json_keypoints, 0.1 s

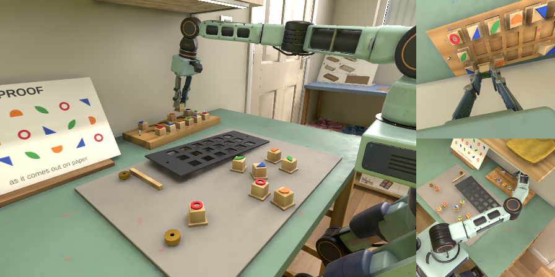R 755 41 93, 26 2 -96, -6 100 0, 25. Base. Camera 27 672 301, 63 -69 -36, -74 -67 0
{"arm": {"points": [723.4, 39.1, 208.5, 756.5, 18.7, 92.8, 753.7, 63.3, 92.8]}, "base": [0.0, 0.0, 0.000]}

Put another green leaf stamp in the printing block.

{"arm": {"points": [722.4, 38.8, 197.9, 755.1, 23.9, 82.2, 753.0, 57.6, 82.2]}, "base": [0.1, -0.1, 0.000]}
